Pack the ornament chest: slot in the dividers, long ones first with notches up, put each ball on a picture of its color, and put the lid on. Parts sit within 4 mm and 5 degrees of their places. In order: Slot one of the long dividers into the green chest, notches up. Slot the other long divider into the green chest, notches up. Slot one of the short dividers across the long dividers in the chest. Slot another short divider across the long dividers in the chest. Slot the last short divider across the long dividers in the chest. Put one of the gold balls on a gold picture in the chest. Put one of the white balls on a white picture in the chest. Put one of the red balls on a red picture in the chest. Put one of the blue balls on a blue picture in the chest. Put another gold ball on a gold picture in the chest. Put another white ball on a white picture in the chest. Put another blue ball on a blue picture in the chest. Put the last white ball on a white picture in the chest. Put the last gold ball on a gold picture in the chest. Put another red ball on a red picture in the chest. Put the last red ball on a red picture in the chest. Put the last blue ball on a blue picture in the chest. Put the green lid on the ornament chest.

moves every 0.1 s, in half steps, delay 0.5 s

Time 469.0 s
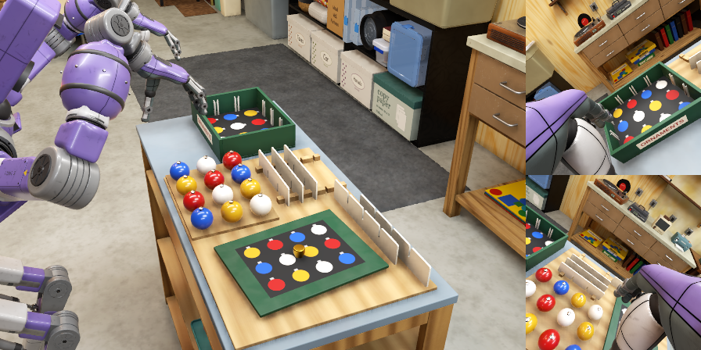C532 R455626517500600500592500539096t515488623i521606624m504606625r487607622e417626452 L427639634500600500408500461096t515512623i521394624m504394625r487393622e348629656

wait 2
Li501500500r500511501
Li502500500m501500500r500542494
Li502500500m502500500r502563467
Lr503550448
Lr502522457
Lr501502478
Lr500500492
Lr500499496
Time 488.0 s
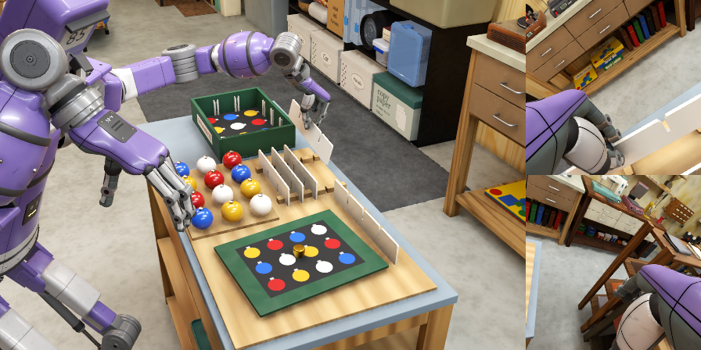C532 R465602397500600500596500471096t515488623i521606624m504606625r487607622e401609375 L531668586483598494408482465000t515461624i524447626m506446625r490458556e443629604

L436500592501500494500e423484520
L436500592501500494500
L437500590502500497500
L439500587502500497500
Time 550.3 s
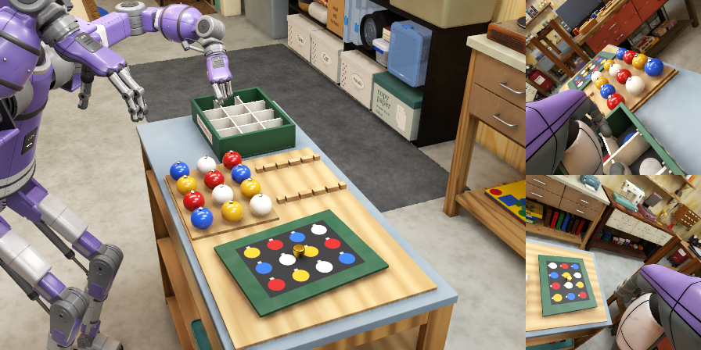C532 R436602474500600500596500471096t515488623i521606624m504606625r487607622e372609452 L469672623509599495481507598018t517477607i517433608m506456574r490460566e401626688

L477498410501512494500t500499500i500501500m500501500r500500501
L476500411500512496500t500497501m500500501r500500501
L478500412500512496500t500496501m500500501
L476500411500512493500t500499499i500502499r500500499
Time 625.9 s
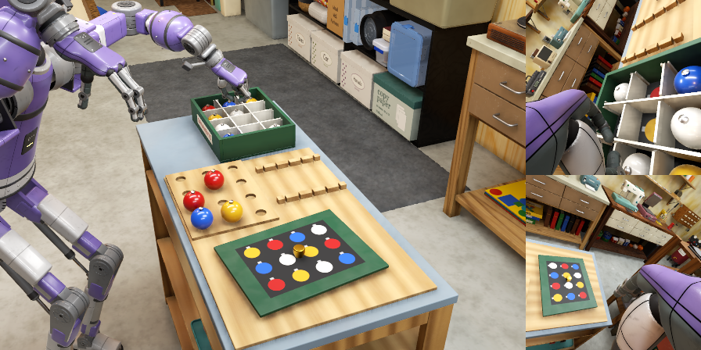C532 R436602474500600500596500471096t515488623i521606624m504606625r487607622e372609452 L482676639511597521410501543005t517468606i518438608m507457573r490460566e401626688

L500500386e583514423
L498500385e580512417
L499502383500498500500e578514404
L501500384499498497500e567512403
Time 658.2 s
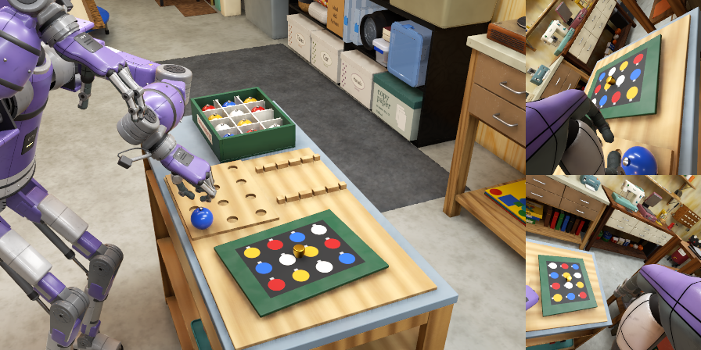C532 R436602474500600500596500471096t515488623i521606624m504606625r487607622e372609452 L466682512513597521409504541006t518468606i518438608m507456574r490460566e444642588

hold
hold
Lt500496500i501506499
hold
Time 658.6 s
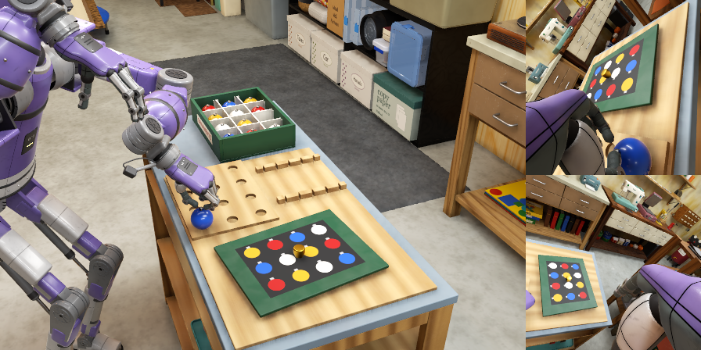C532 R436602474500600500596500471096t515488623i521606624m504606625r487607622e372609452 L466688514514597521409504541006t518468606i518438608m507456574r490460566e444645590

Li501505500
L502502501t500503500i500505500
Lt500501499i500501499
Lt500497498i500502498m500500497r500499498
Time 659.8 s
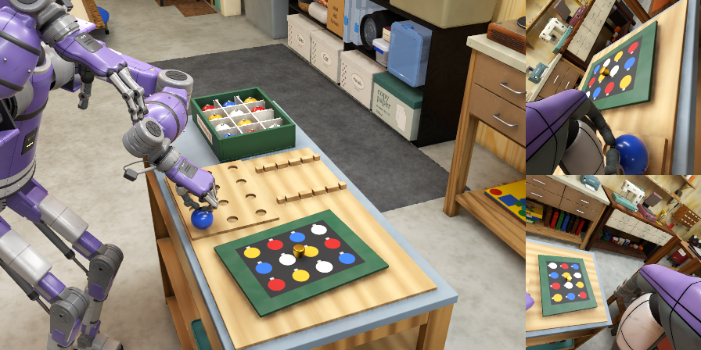C532 R437602474500600500596500471096t515488623i521606624m504606625r487607622e372609452 L467686514514597521409504540000t517465605i519444607m507456570r490460562e444644590

L531478597
L533492608499500502500i500505497m500499498r500499499
L533500605
L534500607e499500607
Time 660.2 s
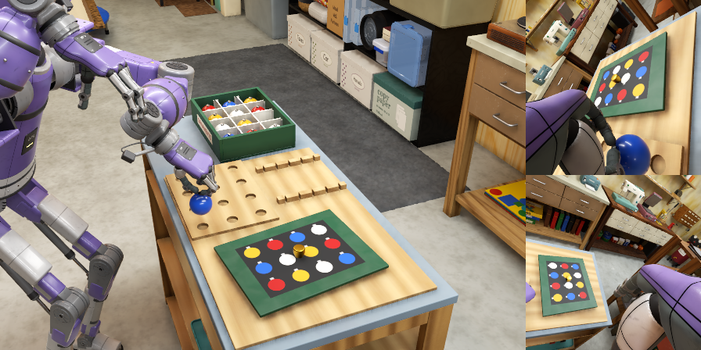C532 R436602474500600500596500471096t515488623i521606624m504606625r487607622e372609452 L467673517514597521409505541000t518465606i519444608m507456567r490459559e447636593

L533500605t501494497m500500499r500499499e492496604
L533500608t501495498e484496609
L532502607i501504498e476498602
L534500607t500496498i501503498m500500501e470498601
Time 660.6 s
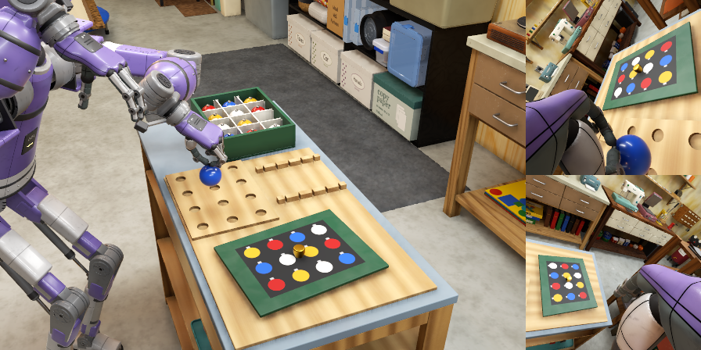C532 R437602474500600500596500471096t515488623i521606624m504606625r487607622e372609452 L474668537514597520409505541000t518465606i519444608m507455564r490458557e450637615

L534500607t500497499i501503499m500500502r500501502e463496597
L533500608m500501503e457492596
L533500608r500501502
L533500605t500496498i500503498
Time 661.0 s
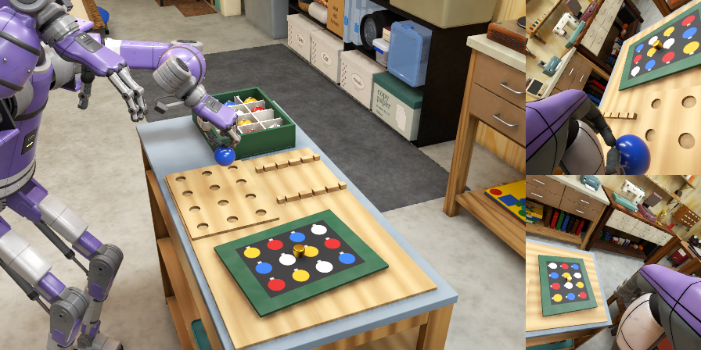C532 R436602474500600500596500471096t515488623i521606624m504606625r487607622e372609452 L481668559514597520409504541001t518465606i519444608m507455563r490457556e447636637

L534500607499498502500
L534500604i500504498m500499499
L533500605t501495497m500499498r500499499
L533498608t501494497i501505497r500499498
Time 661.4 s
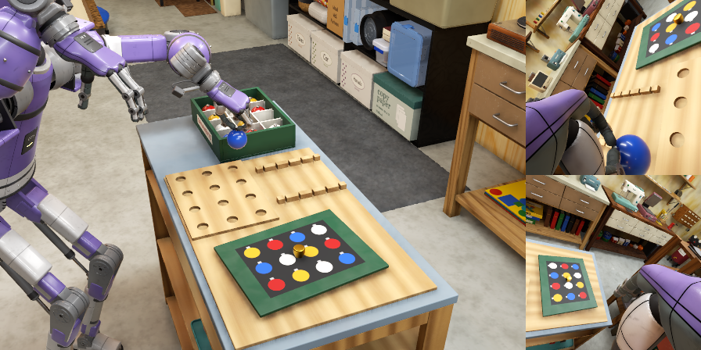C532 R437602474500600500596500471096t515488623i521606624m504606625r487607622e372609452 L488668582514597520409504541000t518465606i519444608m507456565r490458558e438635656

L533500605m500500498
L533500601
L531504597
L524508582
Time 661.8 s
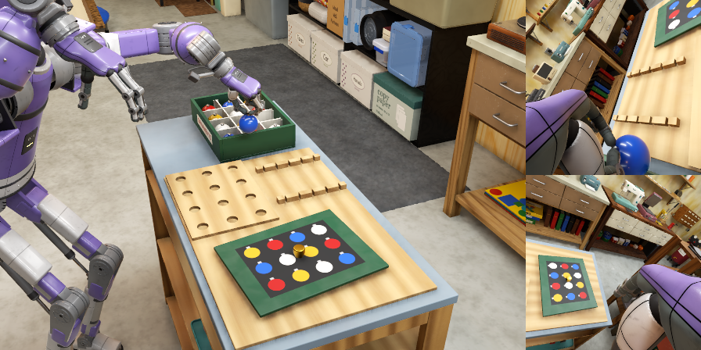C532 R436602474500600500596500471096t515488623i521606624m504606625r487607622e372609452 L496668607513597520409504540000t517465606i519444608m507455565r490458558e427634670

L519514562
L513522538
L507520520t501495498
L502512508t501497498i501503498
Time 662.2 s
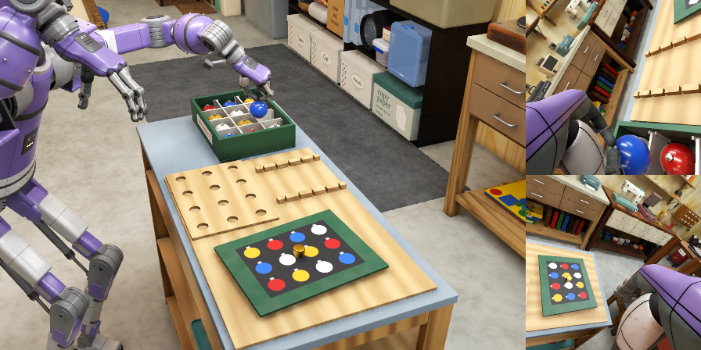C532 R436602474500600500596500471096t515488623i521606624m504606625r487607622e372609452 L502668626513597520409504540000t517465606i519444608m507455563r490457556e419632678

Lt501497499m500500502r500500502
Li500502499m500501503r500501502
Lm500501503r500501503
L500512500m500500502e499492502
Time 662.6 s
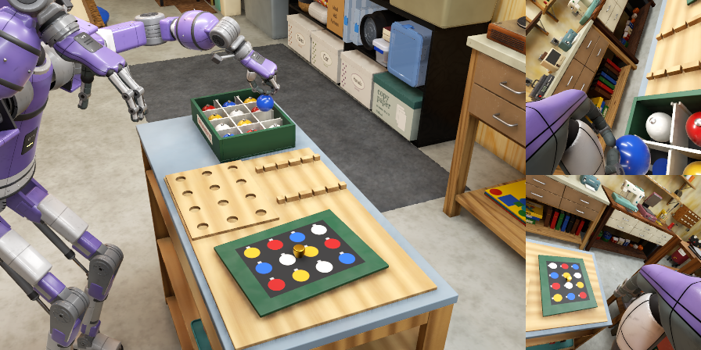C532 R436602474500600500596500471096t515488623i521606624m504606625r487607622e372609452 L505672638512597520408504540000t517465606i519444608m507455563r490457556e416632680

L502536501503502502500e504500498
L502552501
L500558500
L500552500
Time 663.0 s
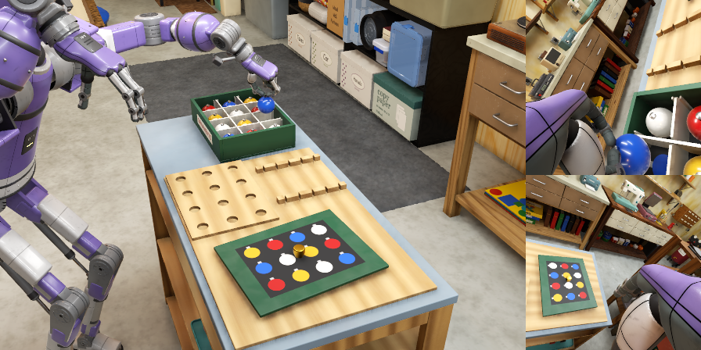C532 R436602474500600500596500471096t515488623i521606624m504606625r487607622e372609452 L506673638513597520408504540000t518465607i519444608m507456565r490458558e416632680

L500544500
L500528500
L500518500
L500510500
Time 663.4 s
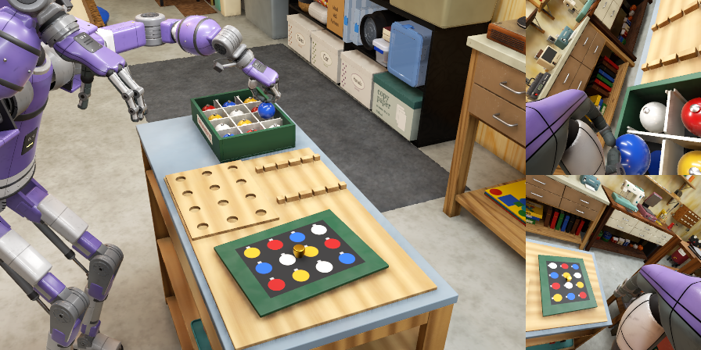C532 R437602474500600500596500471096t515488623i521606624m504606625r487607622e372609452 L506680638512597521409502541000t518465607i519444608m507456567r490458560e416633680

hold
Lt500497498m500500501
Li501503498
Lt500496498i501504498m500500499r500500499
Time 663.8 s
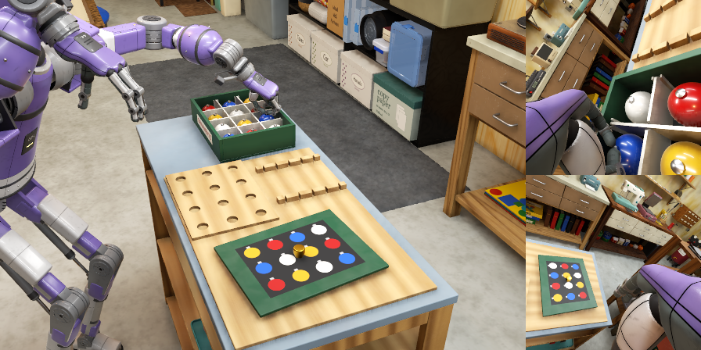C532 R437602474500600500596500471096t515488623i521606624m504606625r487607622e372609452 L506688639512597521409502541000t518465607i519444608m507456567r490458560e416635680

Lt500498499i500502499m500500499
L500500500501502503500t501500500i499500500r500500501
L500500500501504503500t500501500i499499500r500500501
L501498498t500502500i500498500
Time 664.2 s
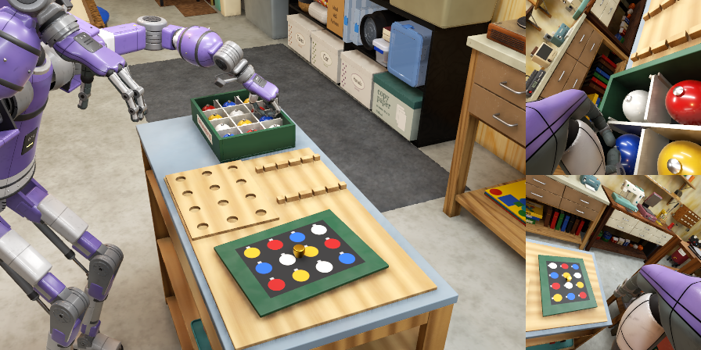C532 R436602474500600500596500471096t515488623i521606624m504606625r487607622e372609452 L506689638512597521409502541000t518465606i519444608m507456567r490458560e416635680

L502498501500502500500t500503500i500497500
L500498500500502500500i499495500m500500502r500501502
L500498500t500501500m500501505r500501504
Lm499500506r500501505
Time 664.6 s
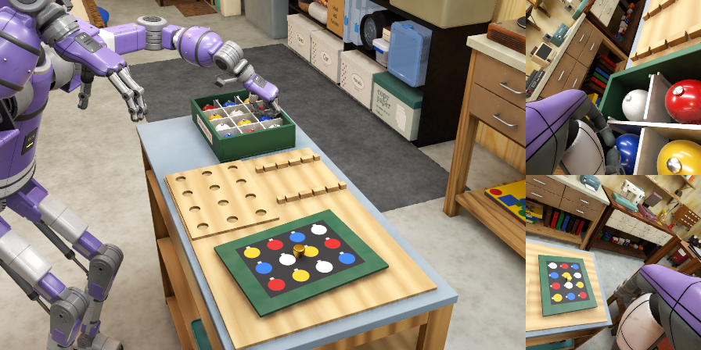C532 R436602474500600500596500471096t515488623i521606624m504606625r487607622e372609452 L506689639511597522409501542000t518465606i519444608m507456566r490458560e416635679

Lm499500505
Lr500500502
L500496500m500500502
L500478500
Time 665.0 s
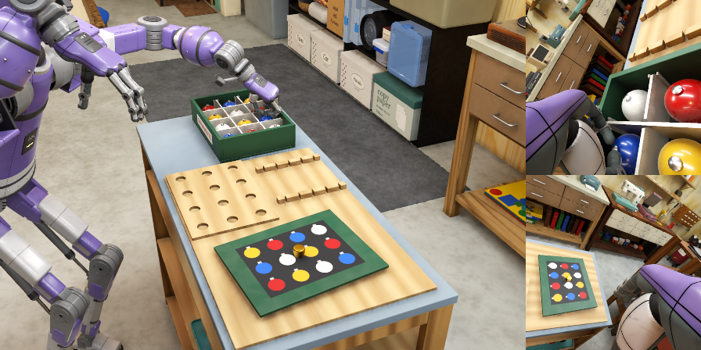C532 R436602474500600500596500471096t515488623i521606624m504606625r487607622e372609452 L506689638511597521410501543005t518468606i518440608m507456567r490459561e416635679

L500456500
L500440500
L500436500
L500446500
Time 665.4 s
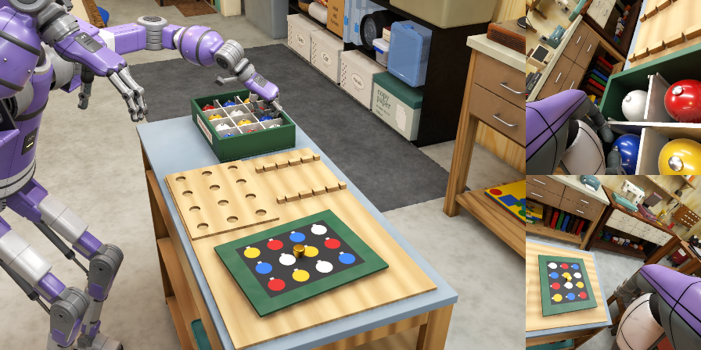C532 R436602474500600500596500471096t515488623i521606624m504606625r487607622e372609452 L506689638511597521410501543006t518468606i518438608m506457573r490460565e416635679

L500462500
L501478498
hold
L500500500
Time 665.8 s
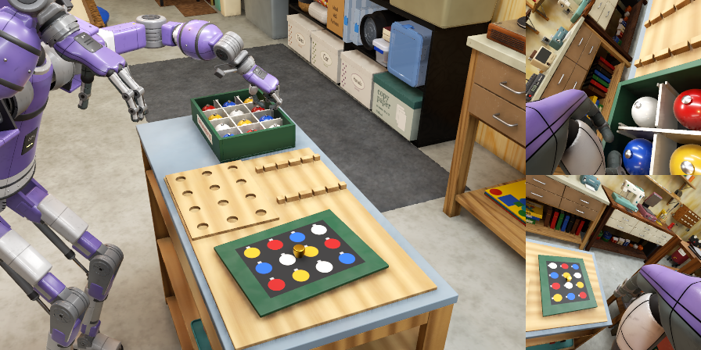C532 R436602474500600500596500471096t515488623i521606624m504606625r487607622e372609452 L506679639511597521410501543006t518468606i518438608m506457574r490460566e416632680

hold
hold
hold
Lt500501501i500499502m500500501
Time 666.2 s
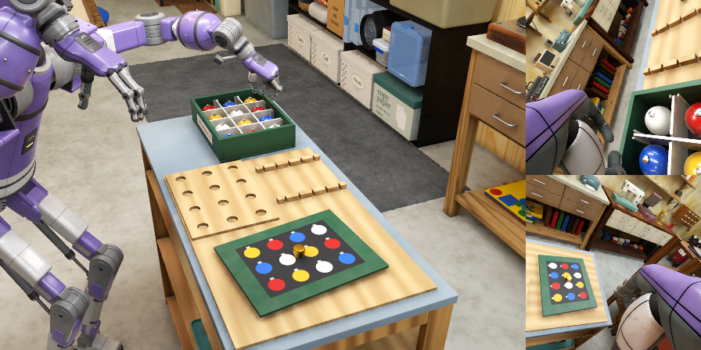C532 R436602474500600500596500471096t515488623i521606624m504606625r487607622e372609452 L506672638511597521410501543006t518468606i518438608m506457574r490460566e417631680

Lt500507509i499491511m499499512
Lt501519517i501475517m498487534
Lt499536516i504464513m498456547
Lt500535507i503471504m499443536
Lt497523499i505487499m502454515
Li504494498m503476501
Lt498504499i503496499m502491499
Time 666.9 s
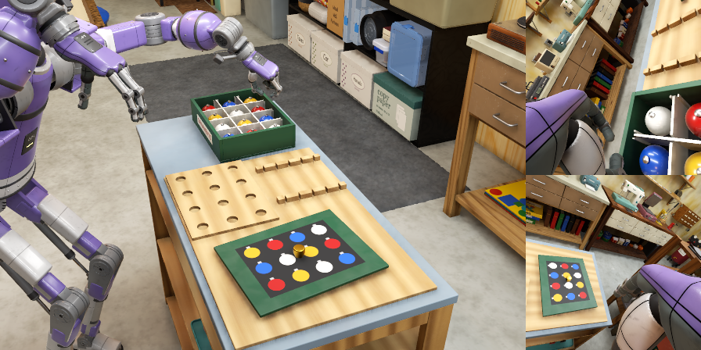C532 R436602474500600500596500471096t515488623i521606624m504606625r487607622e372609452 L506672639511597521410501543021t518476616i517426621m505455590r490460566e417631680

hold
hold
hold
L500498500t500496501i500509501m500504500
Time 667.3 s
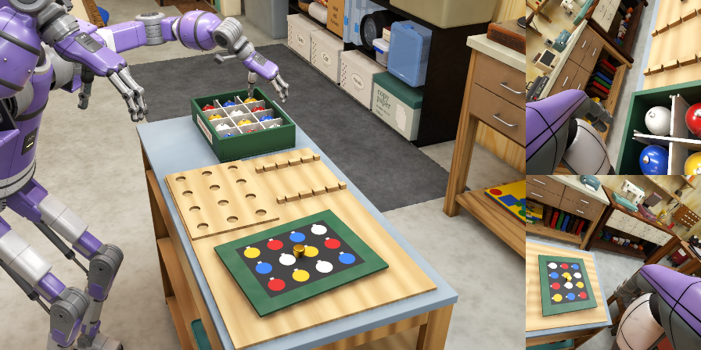C532 R436602474500600500596500471096t515488623i521606624m504606625r487607622e372609452 L506672639511597521410501543096t516511623i523397625m506397626r490460566e417631680

L500496500t500490501i500514501m500510500
Lt500488501i500514501m500512500
Lt500487500i500512500m500512500
Lt499488500i500512500m500512500
Lt499487500i500511500m500512500
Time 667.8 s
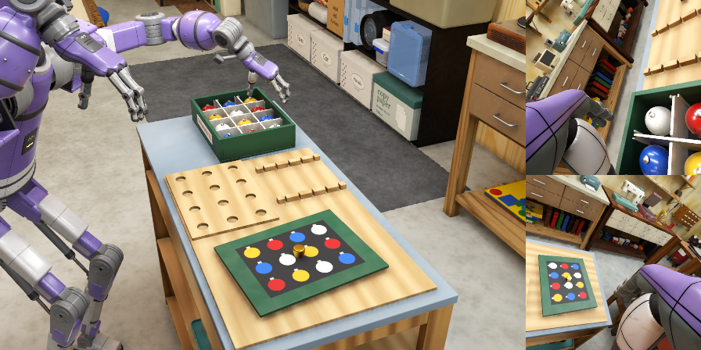C532 R436602474500600500596500471096t515488623i521606624m504606625r487607622e372609452 L506672639511597521410501543096t515511623i524397625m507395625r490460566e417631680

Lt500487500i500512500m500512500
Lt500489500i500505500m500512500 B502497500
Lt500491500i500505500m500505500 B506493500
Lt500498500i500503500m500505500 B510487500
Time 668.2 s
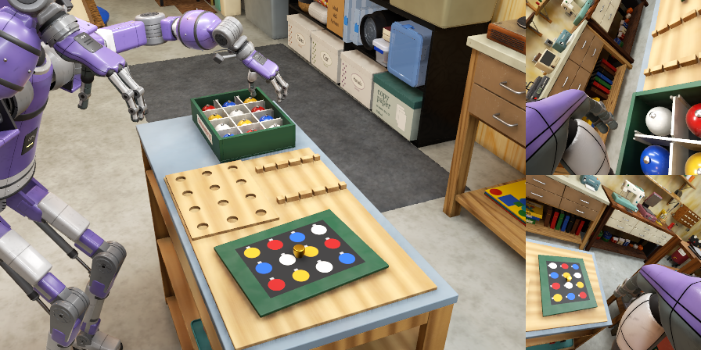C532 R436602474500600500596500471096t515488623i521606624m504606625r487607622e372609452 L506671639511597521410501543064t515493624i524417625m506413625r490460566e417631680

Lt500498500m500503500 B515480500
Lt500498499i500502499m500503499 B519475500
Lt501500500i500501500m500501500 B521471500
Lt500499500i500501500m500501500 B524468500
